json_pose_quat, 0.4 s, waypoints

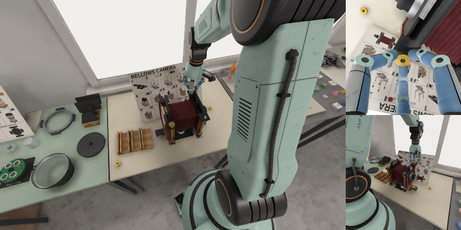R 441 -140 260, 0 0 -100, 19 98 0, 20, tips 0 -18 147, 16 9 146, -15 8 146. Base. Camera 33 177 771, 50 -26 -83, -46 -89 0
{"arm": {"position": [0.441, -0.140, 0.260], "rotation": [0.001, 0.095, 0.995, -0.002], "gripper": 0.020, "thumb": [0.000, -0.018, 0.147], "index": [0.016, 0.009, 0.146], "middle": [-0.015, 0.008, 0.146]}, "base": [0.000, 0.000, 0.000]}

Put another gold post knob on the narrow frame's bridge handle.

{"arm": {"position": [0.441, -0.140, 0.257], "rotation": [0.006, 0.095, 0.995, 0.000], "gripper": 0.005, "thumb": [0.000, -0.008, 0.142], "index": [0.006, 0.001, 0.141], "middle": [-0.007, 0.001, 0.141]}}
